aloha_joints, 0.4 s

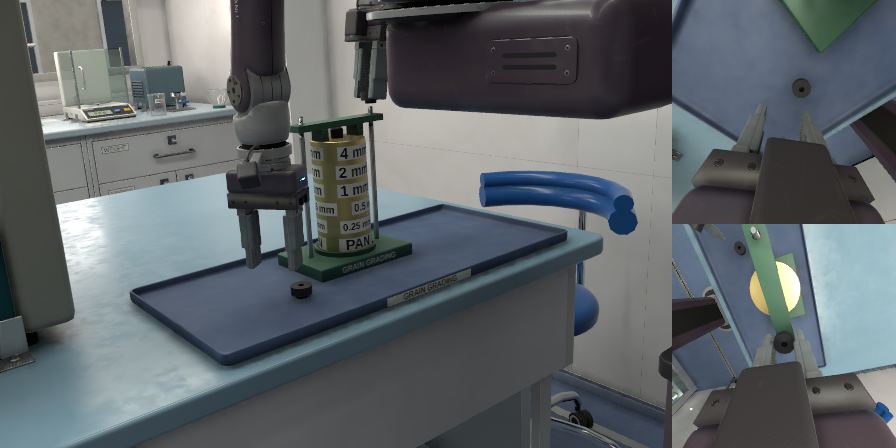R joints -10 13 60 60 13 46 -83, 476 -75 263, 1 17 -99, 100 -9 -1, 29. L joints -3 39 51 81 1 8 -54, 398 171 71, 1 0 -100, -82 -57 -1, 48. Torso joints 867. Base. Camera -346 617 351, 77 -57 -27, -61 -79 -6
[-0.050, 0.687, 0.890, 1.414, 0.022, 0.138, -0.937, 0.52, -0.183, 0.219, 1.042, 1.047, 0.230, 0.809, -1.452, 0.31, 0.867, 0.000, 0.000, 0.000]

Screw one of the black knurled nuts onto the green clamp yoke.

[-0.050, 0.687, 0.890, 1.414, 0.022, 0.137, -0.936, 0.52, -0.182, 0.230, 1.044, 1.042, 0.232, 0.801, -1.456, 0.19, 0.867, 0.000, 0.000, 0.000]
